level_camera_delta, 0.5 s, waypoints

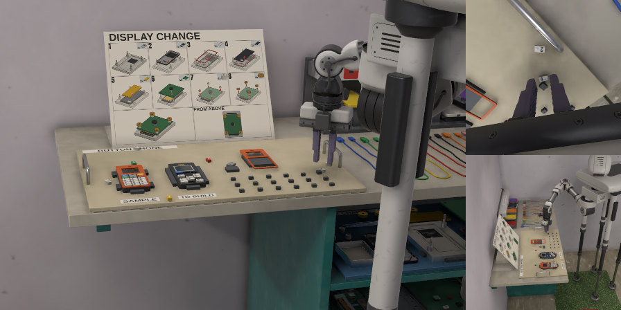R 226 587 1672, 0 100 0, 95 0 -32, 21. Base. Camera 633, 1 33 94, 100 -3 0

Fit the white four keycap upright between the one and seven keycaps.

R499517499
